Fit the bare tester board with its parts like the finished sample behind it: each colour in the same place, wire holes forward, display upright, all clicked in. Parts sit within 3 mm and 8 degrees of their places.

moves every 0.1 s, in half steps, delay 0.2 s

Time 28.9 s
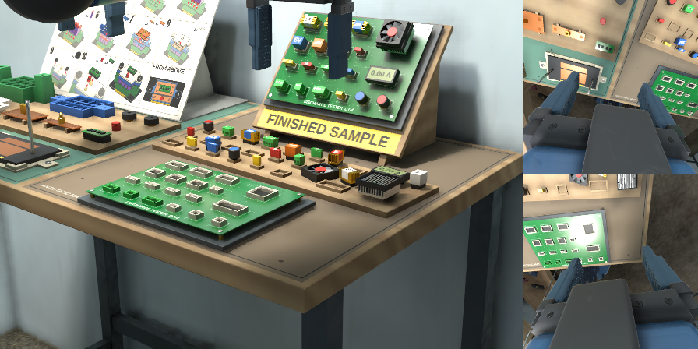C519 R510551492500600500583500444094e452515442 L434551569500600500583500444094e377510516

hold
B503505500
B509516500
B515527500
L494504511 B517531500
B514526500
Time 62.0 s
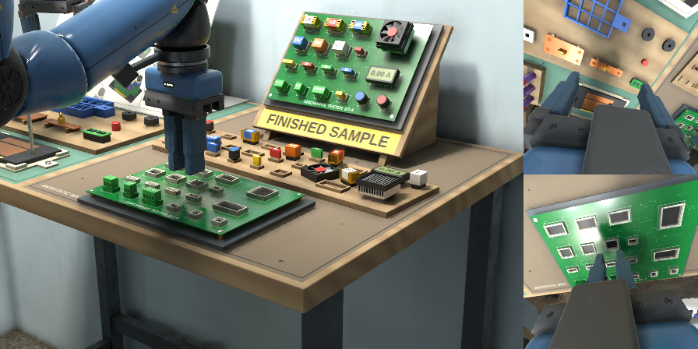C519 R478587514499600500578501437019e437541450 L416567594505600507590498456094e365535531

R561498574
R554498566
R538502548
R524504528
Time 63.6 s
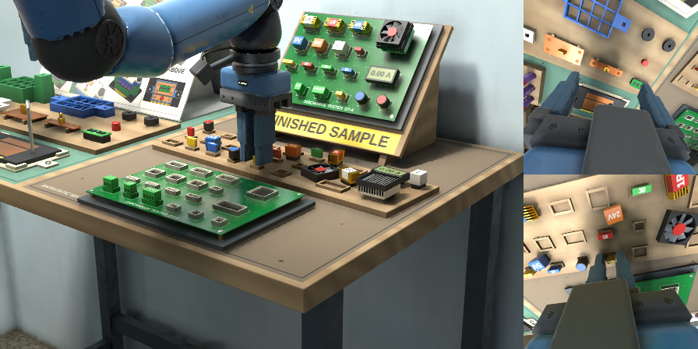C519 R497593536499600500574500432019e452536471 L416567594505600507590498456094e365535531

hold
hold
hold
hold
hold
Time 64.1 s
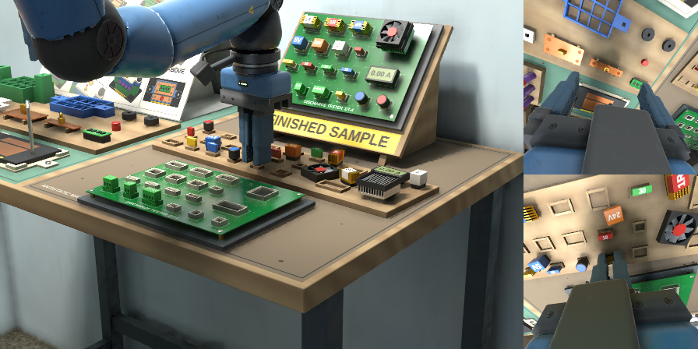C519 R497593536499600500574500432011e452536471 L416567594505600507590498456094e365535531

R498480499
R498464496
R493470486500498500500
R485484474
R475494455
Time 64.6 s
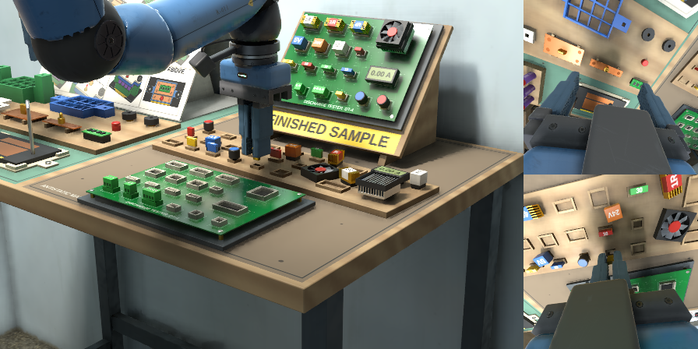C519 R497588536499600500574500433011e451536470 L416567594505600507590498456094e365535531

R466500438500498500500
R461500428
R459500424500496500500
R459500424
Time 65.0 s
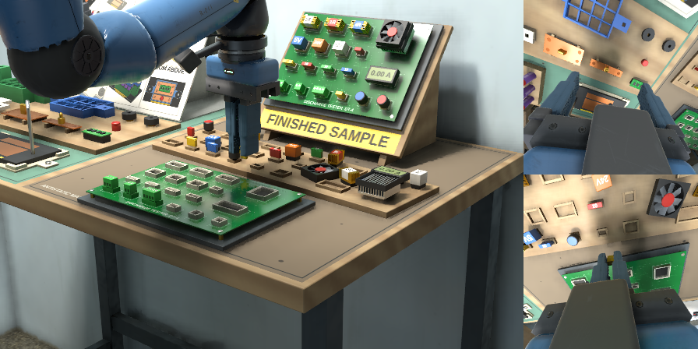C519 R490587525500600500575501434011e443540458 L416567594505600507590498456094e365535531

R457500423497498500500
R457500423497498500500
R459502424500496500500
R461500431
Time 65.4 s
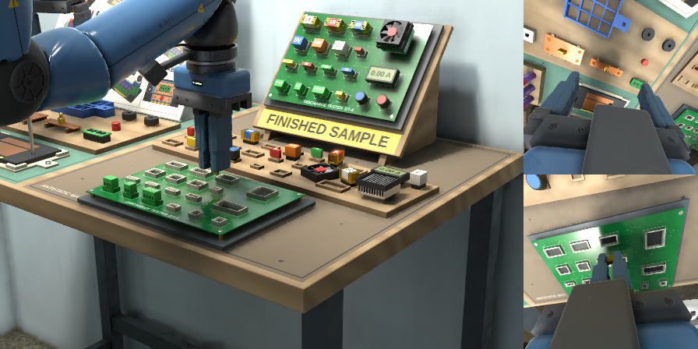C519 R480587505500600500576500436011e432541443 L416567594505600507590498456094e365535531

R467500439499498502500
R477502455
R485504474
R492504488
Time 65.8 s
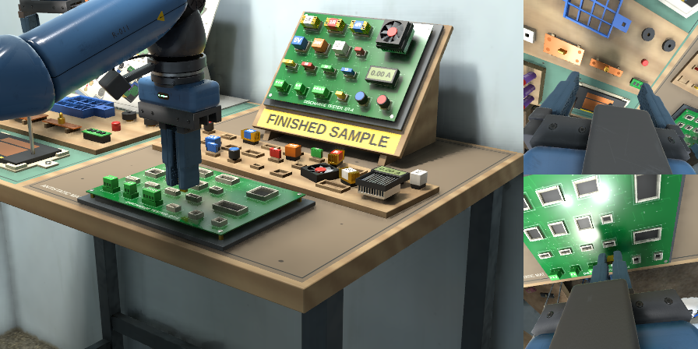C519 R473587493499600500578501437011e422539432 L416566594505600507590498456094e365535531

hold
hold
hold
R500504500
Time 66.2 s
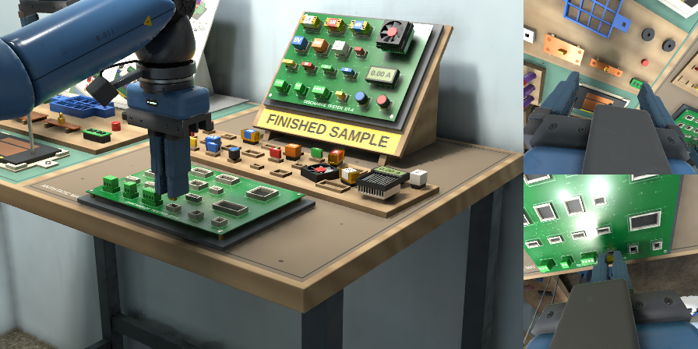C519 R472588491499600500578500437011e421539430 L416567594505600507590498456094e365535531

R503512500
R503518500
R500520500
hold
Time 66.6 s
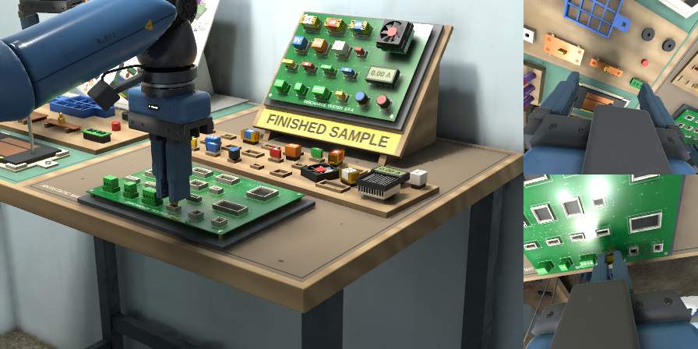C519 R472590491499600500578500437011e421539430 L416567594505600507590498456094e365535531

R500506500
hold
hold
R500502500
R500498500
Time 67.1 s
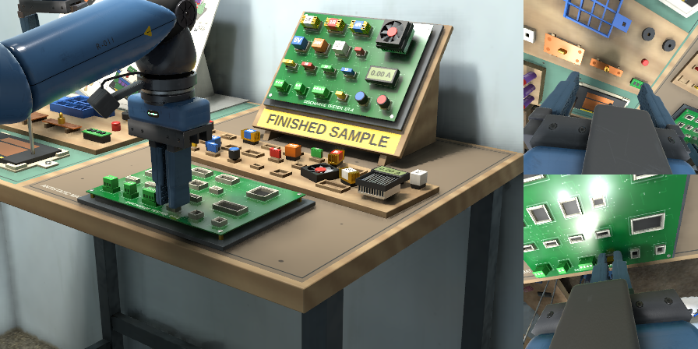C519 R472591491499600500578500437011e421539430 L416567594505600507590498456094e365535531

hold
hold
hold
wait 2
R500496500500498500514
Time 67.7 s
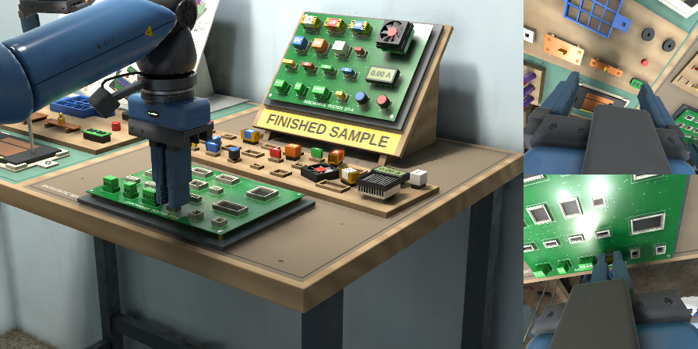C519 R472591491499600500578500437011e421539430 L416567594505600507590498456094e365535531

R500496500500498500508
hold
hold
hold
hold
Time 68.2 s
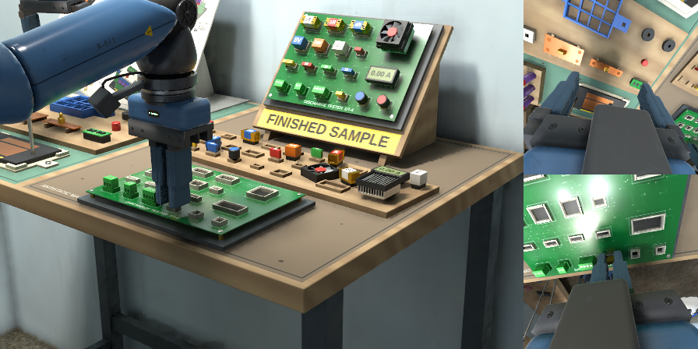C519 R472591491499600500578500438025e421539430 L416567594505600507590498456094e365535531

hold
hold
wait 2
R500484500
R502472501500502500505
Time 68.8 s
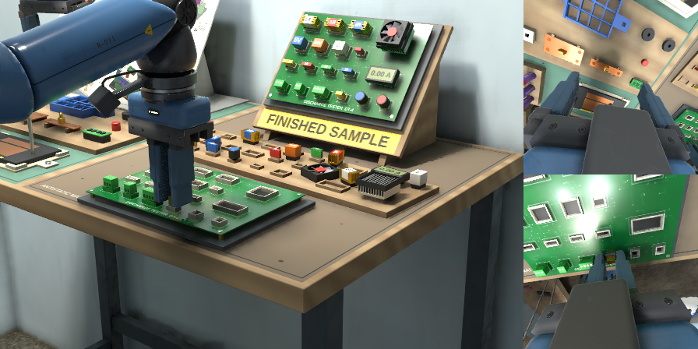C519 R472590491499600500578500438019e421539430 L416567594505600507590498456094e365535531

R506478515
R508492530
R516500552
R524500572500502500500
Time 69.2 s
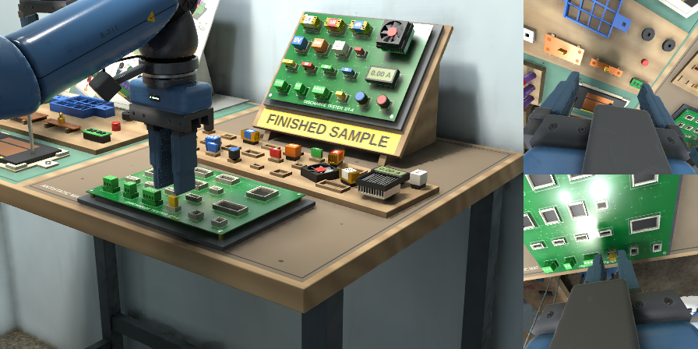C519 R473587495499600500578500437024e424540433 L416566594505600507590498456094e365535531

R526500584
R525500589500504500500
R527498590
R528498588503502500500
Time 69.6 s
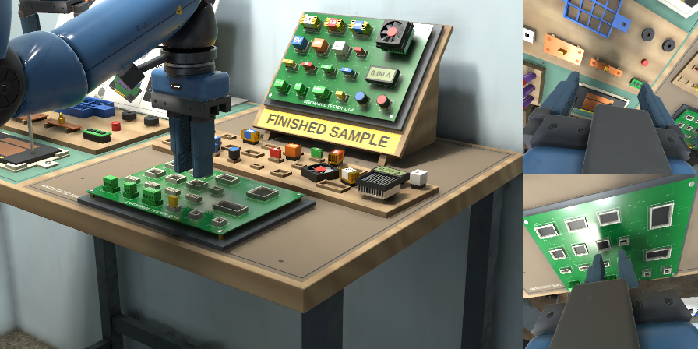C519 R478587512499600499576500435024e435541447 L416567594505600507590498456094e365535531

R528498588503502500500
R527498587500504500500
R524498580
R522498573
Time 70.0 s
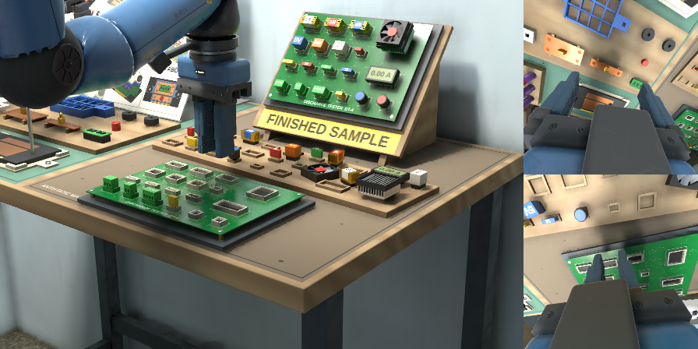C519 R485587531499600499575500434024e445539464 L416566594505600507590498456094e365535531

R516500552503502500500
R509502530
R503502513
hold
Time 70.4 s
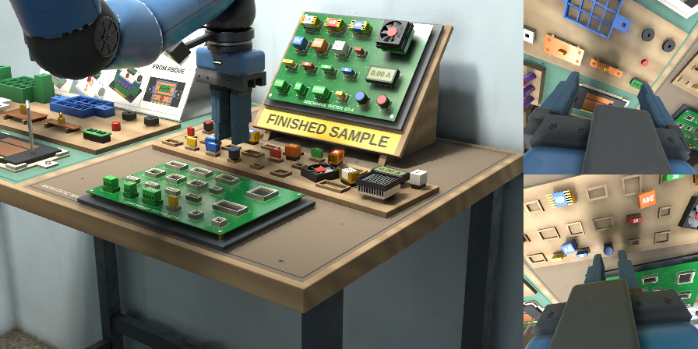C519 R488587544499600500574500433024e450535474 L416567594505600507590498456094e365535531

R500500500
hold
R500502500
R501514498
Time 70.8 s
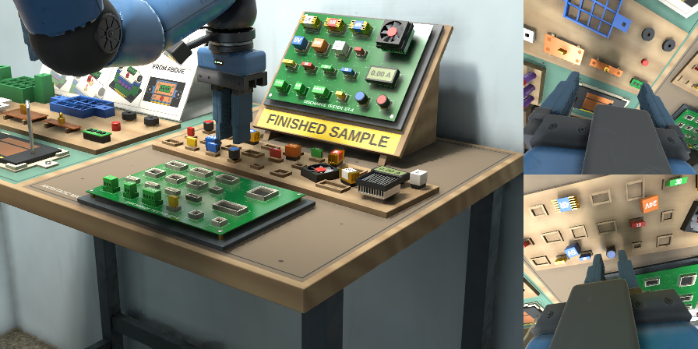C519 R488587544499600500574501433024e450535475 L416567594505600507590498456094e365535531

R501526498
R501524498
R500518500
R500510500
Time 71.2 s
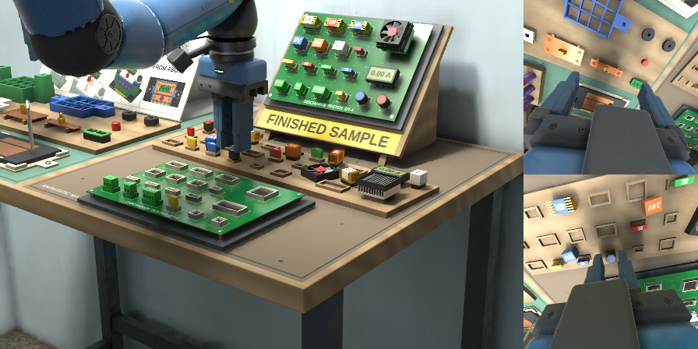C519 R489592544499600500574501433024e450535474 L416567594505600507590498456094e365535531

hold
hold
R500498500500500500476
hold
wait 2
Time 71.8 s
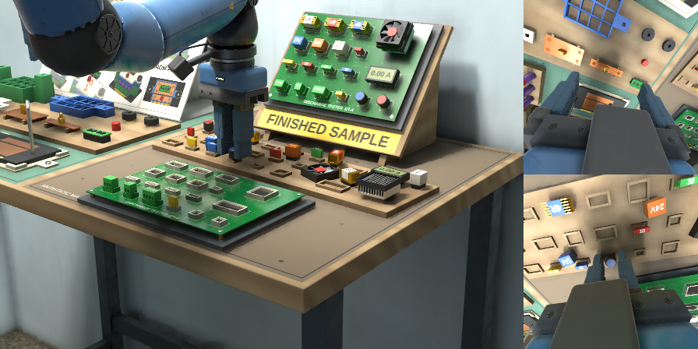C519 R489593544499600500574501433024e450535474 L416567594505600507590498456094e365535531

hold
hold
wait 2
R500482500
R500466497
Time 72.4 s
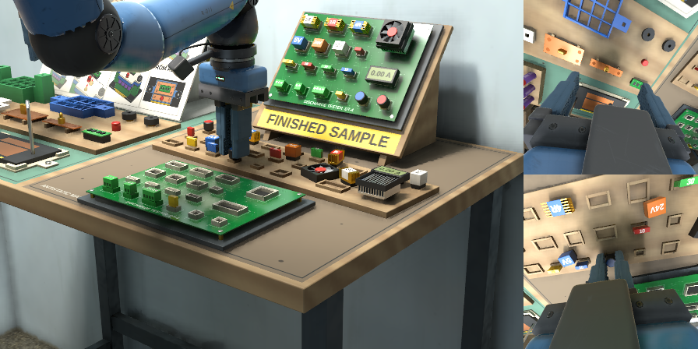C519 R489593544499600500574501433016e450535474 L416567594505600507590498456094e365535531

R497470482
R495482465
R492492441
R487498419498498499500
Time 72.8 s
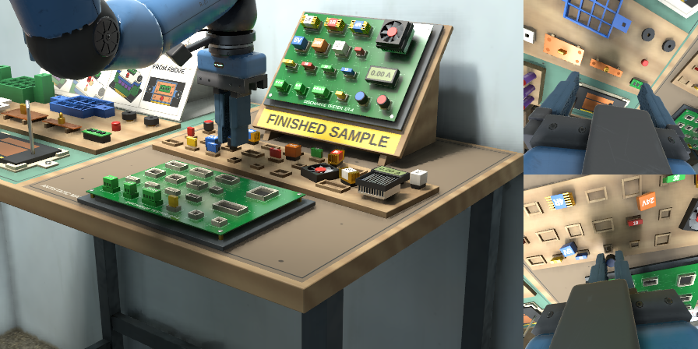C519 R488587540499600500574501433016e449536471 L416567594505600507590498456094e365535531

R484500406498496499500
R484500403
R485500402499498502500
R484500401499496502500
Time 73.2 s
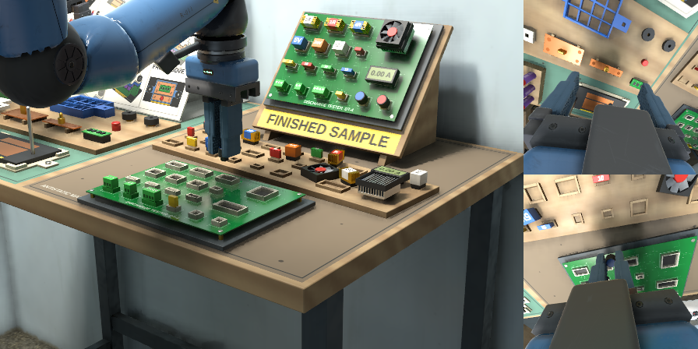C519 R485587521500600500575500434016e441540456 L416567594505600507590498456094e365535531

R484502401
R485502402498498499500
R486500410498498499500
R487500422
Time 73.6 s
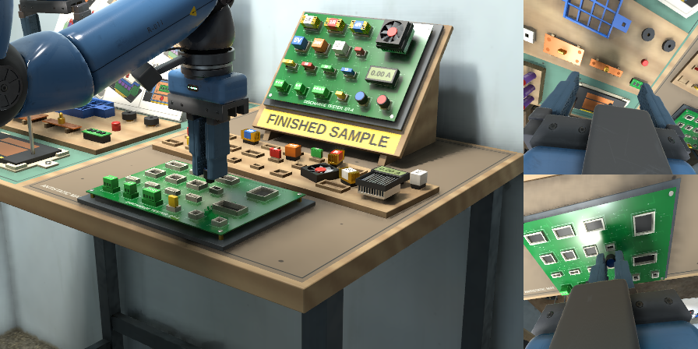C519 R481587496499600500577501436016e429541440 L416567594505600507590498456094e365535531

R490504443500498500500
R494506464
R498504483
hold
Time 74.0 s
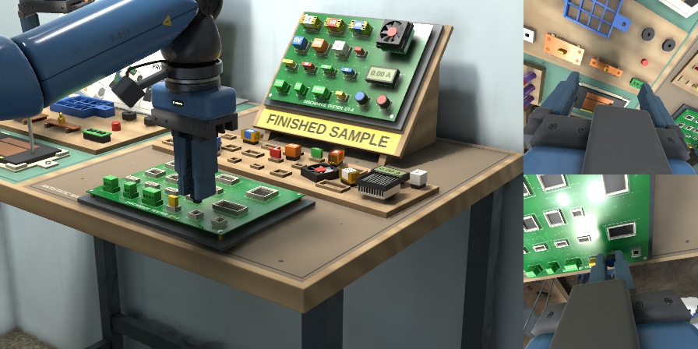C519 R479587485499600501578501437016e420539433 L416566594505600507590498456094e365535531

hold
hold
R500504500
R498512499
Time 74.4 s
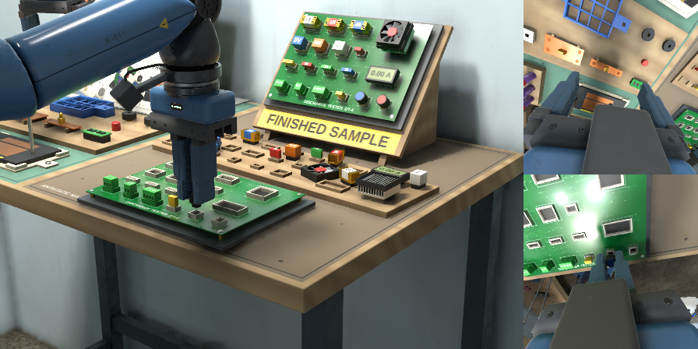C519 R479587485500600500578500437016e419539433 L416567594505600507590498456094e365535531

R498518499
R500518500
R500512500
hold
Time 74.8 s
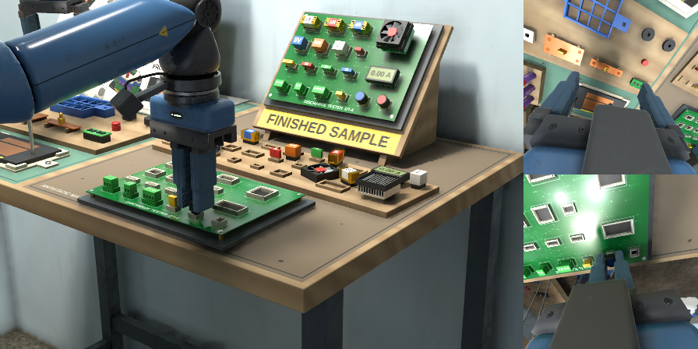C519 R479591485499600500578501437016e419539433 L416566594505600507590498456094e365535531

hold
hold
R500502500
R500498500
hold
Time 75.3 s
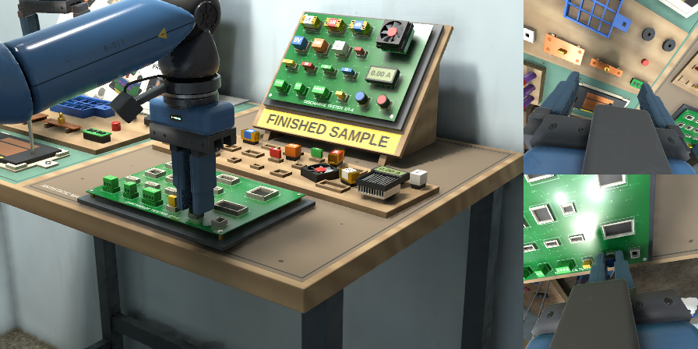C519 R479591485500600500578500437016e419539433 L416567594506600507590498456094e365535531

hold
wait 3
R500498500500500500515
R500498500500500500508
hold
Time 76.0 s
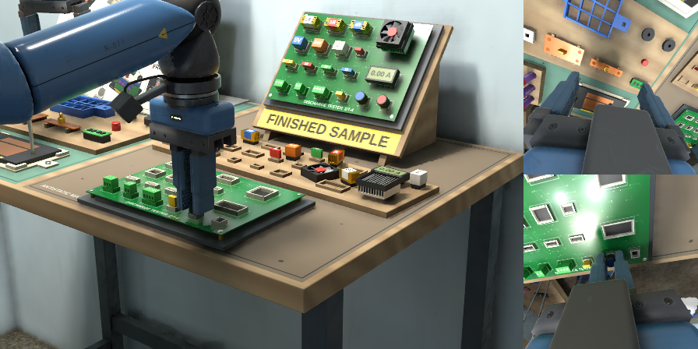C519 R479591485500600500578500437016e419539433 L416567594505600507590498456094e365535531

hold
hold
hold
hold
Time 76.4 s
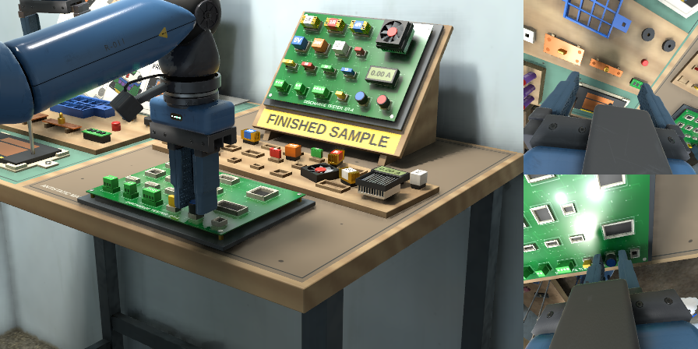C519 R479590485500600500578500437024e419539433 L416567594505600507590498456094e365535531

hold
R500484500
R500470503
R499478517
R499494536
R499500561
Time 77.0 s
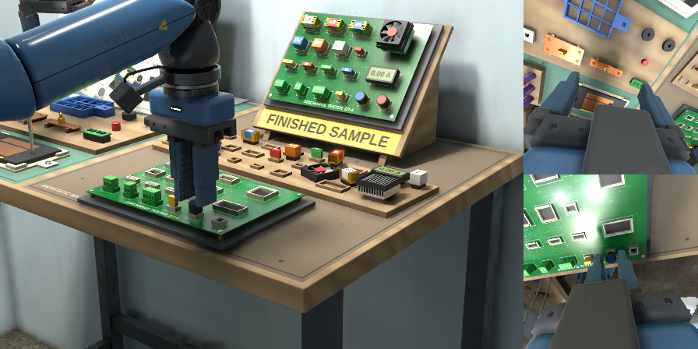C519 R479587485500600500578500437024e420539433 L416567594505600507590498456094e365535531

R498500584
R498498597500502500500
R497498604
R496500606502502501500
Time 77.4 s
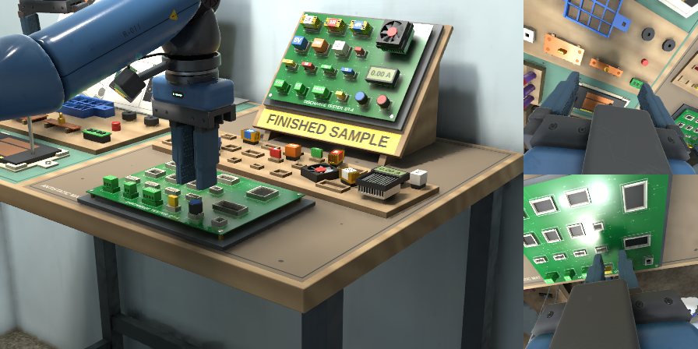C519 R479586500500600500577500437024e431541441 L416566594505600507590498456094e365535531

R497500604502502501500
R497498604
R497498604500502500500
R497498604
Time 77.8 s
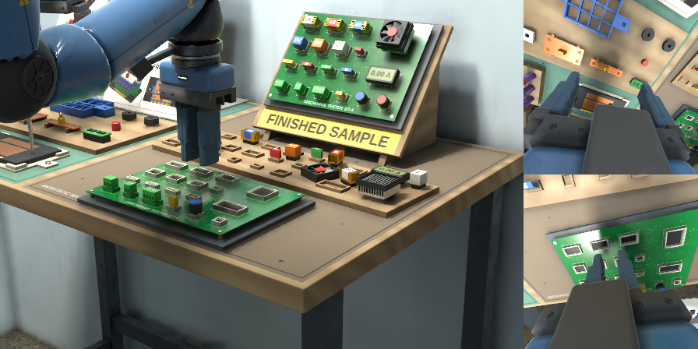C519 R478587524500600499576500436024e440540458 L416567594505600507590498456094e365535531

R498498605503502500500
R498498605503502500500
R497498604502502501500
R497498604
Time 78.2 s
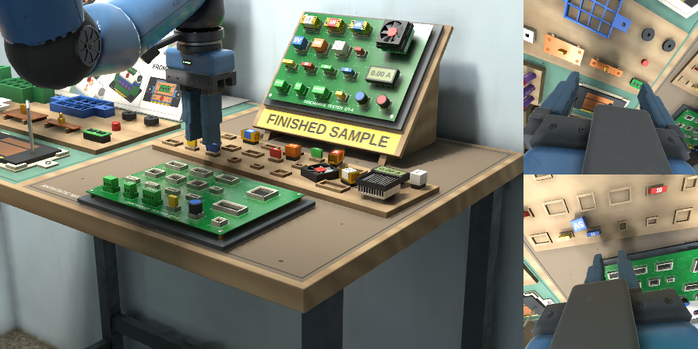C519 R477587547500600499575500434024e447534477 L416567594505600507590498456094e365535531

R497498601
R497498594501502498500
R498500584
R499502561503502500500
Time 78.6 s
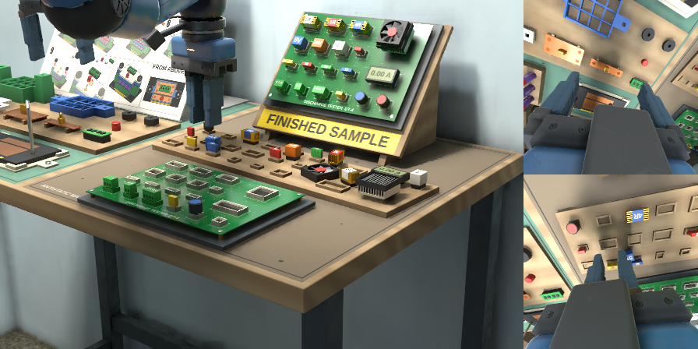C519 R477586573500600499575500433024e451523498 L416567594505600507590498456094e365535531

R501504537
R500504516
hold
hold
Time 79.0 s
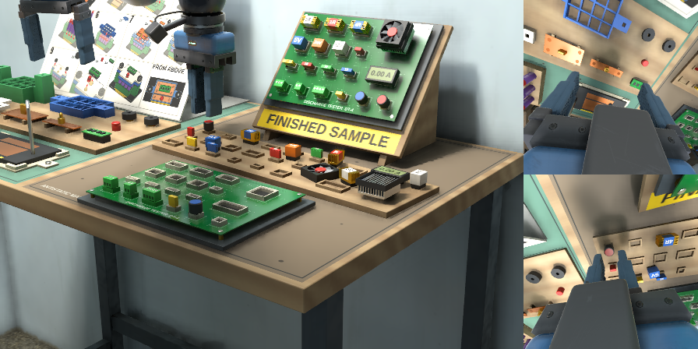C519 R476587582500600500574500433024e453514507 L416567594505600507590498456094e365535531

hold
hold
hold
R502500501
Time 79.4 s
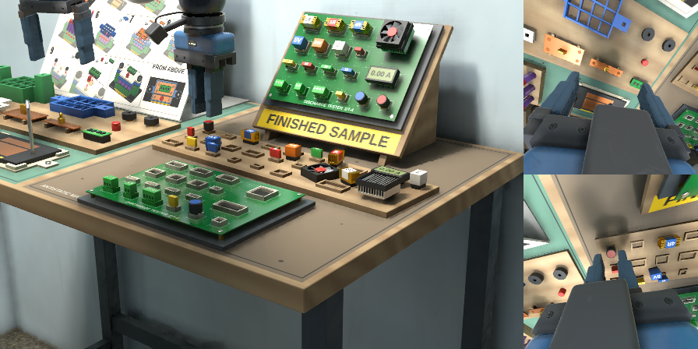C519 R476587582500600500574500433024e453514507 L416567594505600507590498456094e365535531

hold
R502498501
hold
hold
hold
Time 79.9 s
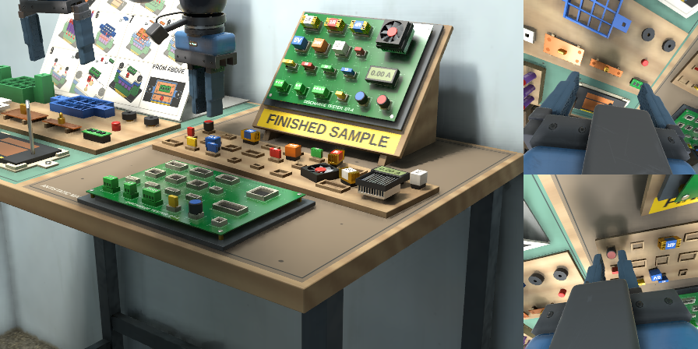C519 R477587583500600500574500433024e453514507 L416567594505600507590498456094e365535531

R500514497
R501526496
R501526498
R500518500
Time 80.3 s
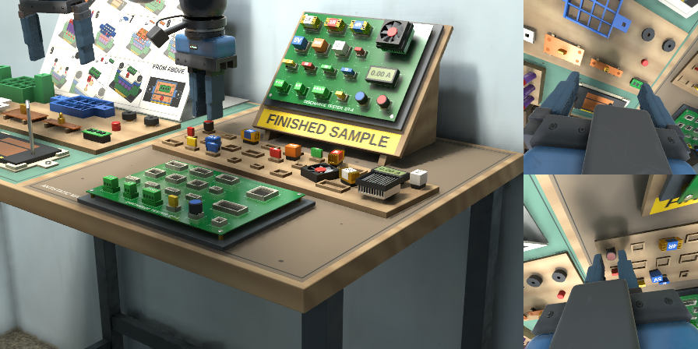C519 R477591582500600500574500433024e453513508 L416567594505600507590498456094e365535531

R500508500
hold
hold
R498500499500500500476
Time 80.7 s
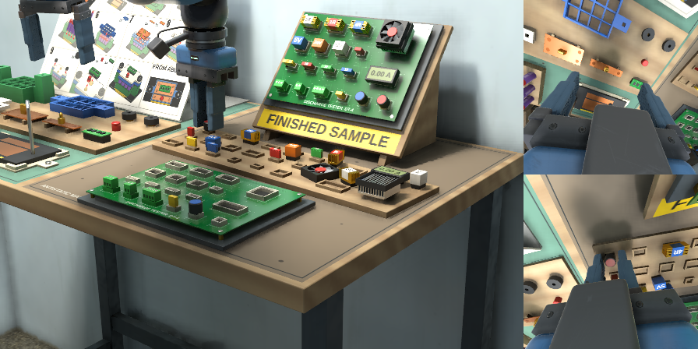C519 R477593582500600500574500433024e454512509 L416567594505600507590498456094e365535531

hold
hold
hold
hold
hold
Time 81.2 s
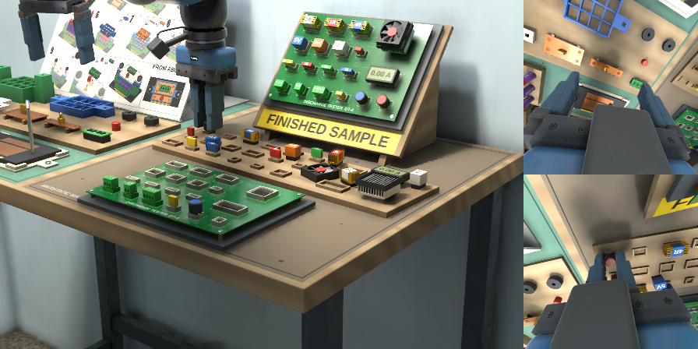C519 R477593582500600500574500433016e454513509 L416567594505600507590498456094e365535531

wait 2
R500480500
R501462498
R501452483
R503454466
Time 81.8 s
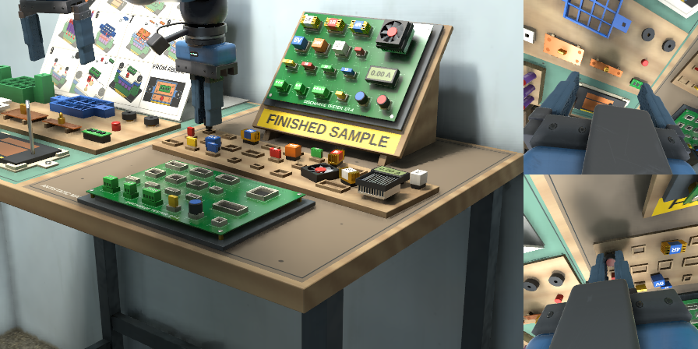C519 R477589582500600500574500433016e453514507 L416567594505600507590498456094e365535531

R506472440
R508492418
R508500405499498502500
R509500401
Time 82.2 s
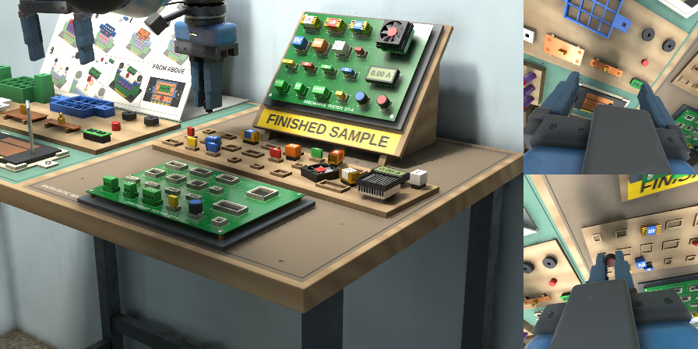C519 R478582567500600501574501433016e451525494 L416567594505600507590498456094e365535531

R509502398497498500500
R509502398
R511502400498498499500
R511502400
